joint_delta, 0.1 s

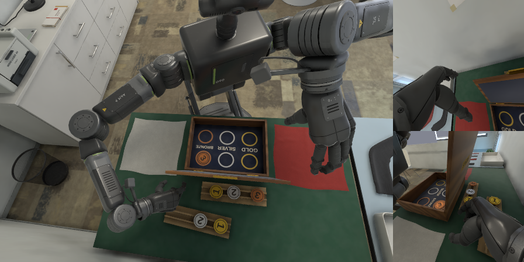R joints 107 69 -110 81 146 -87 -49, 408 -340 86, -59 26 -76, 41 91 0, 36, tips 15 12 124, 15 82 125, 6 43 74, -10 40 66, -22 39 59. L joints 141 13 -85 78 92 -97 66, 505 -4 412, 0 0 -100, -100 0 0, 96, tips 15 12 123, 21 -106 124, 4 -106 125, -13 -107 122, -28 -104 102. Torso joints 173. Base. Camera 604 -224 835, -45 3 -89, 30 95 -11

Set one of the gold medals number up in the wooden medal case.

R485440511510510561536500i500500500m500500500r500500500l501500499 L500499500499500500500500 B500500500
